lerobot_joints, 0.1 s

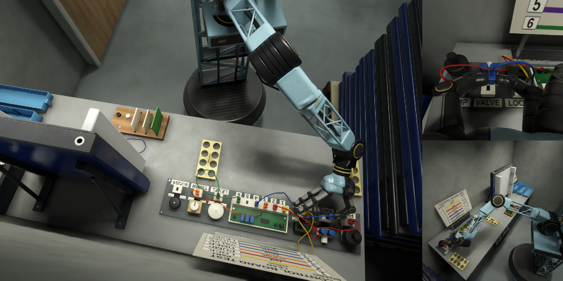R joints -1 69 38 84 54 -62 36, 976 232 100, 81 -30 -51, -35 -94 -1, 7, tips 0 -18 157, 30 124 157, 0 13 159, -30 127 155. Torso joints 465. Base. Camera 993 -208 1140, -36 3 -93, 15 99 -3
{"j1.pos": -0.5, "j2.pos": 68.6, "j3.pos": 38.5, "j4.pos": 83.5, "j5.pos": 54.4, "j6.pos": -62.2, "j7.pos": 36.2, "grip.pos": 5, "thumb_x.pos": 0.0, "thumb_y.pos": -18.0, "thumb_z.pos": 157.2, "index_x.pos": 30.3, "index_y.pos": 124.3, "index_z.pos": 157.4, "middle_x.pos": 0.0, "middle_y.pos": 12.6, "middle_z.pos": 158.9, "ring_x.pos": -30.3, "ring_y.pos": 126.6, "ring_z.pos": 155.0, "t1.pos": 464.8, "forward.pos": 0.0, "left.pos": 0.0, "turn_left.pos": 0.0}

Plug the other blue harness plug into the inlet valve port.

{"j1.pos": -1.7, "j2.pos": 70.4, "j3.pos": 37.9, "j4.pos": 81.3, "j5.pos": 54.3, "j6.pos": -63.2, "j7.pos": 36.8, "grip.pos": 0, "thumb_x.pos": 0.0, "thumb_y.pos": -0.4, "thumb_z.pos": 147.0, "index_x.pos": 30.3, "index_y.pos": 126.6, "index_z.pos": 155.5, "middle_x.pos": 0.0, "middle_y.pos": -14.5, "middle_z.pos": 141.4, "ring_x.pos": -30.3, "ring_y.pos": 126.6, "ring_z.pos": 155.1, "t1.pos": 464.9, "forward.pos": 0.1, "left.pos": 0.0, "turn_left.pos": 0.0}
